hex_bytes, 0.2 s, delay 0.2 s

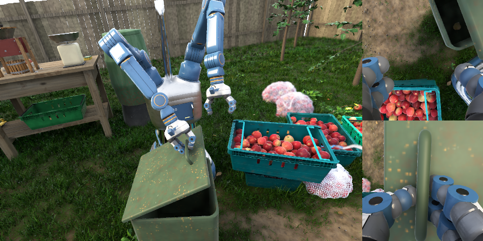R -23 479 632, 44 81 -38, -88 48 2, 3, tips 0 -16 114, 15 13 121, -15 7 118. L 142 393 776, 6 93 -37, -91 20 36, 76, tips 0 50 116, 15 -48 118, -16 -49 118. Camera 1176, -5 49 87, 100 10 0

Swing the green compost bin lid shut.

76A7F497974C8047B1FFF800800800800800800800800800800800800800800800555800800800800800800800800800
